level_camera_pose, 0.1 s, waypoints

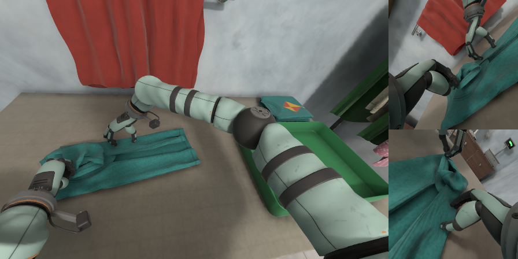R -179 423 336, 0 100 0, -95 0 -31, 46, tips 13 11 105, 18 67 105, 4 72 105. L -259 389 195, -16 86 48, 29 51 -81, 0, tips 12 -47 94, 17 -36 97, 4 -37 95. Base. Head -21 24. Camera 1159, 10 70 70, 99 -13 0
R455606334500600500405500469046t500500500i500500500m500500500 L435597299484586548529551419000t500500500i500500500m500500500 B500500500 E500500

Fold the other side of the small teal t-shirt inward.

R455606334499600499405499470025t501511498i500490499m500489499 L436596297485588544529547417071t505553509i499456507m501457512 E500501
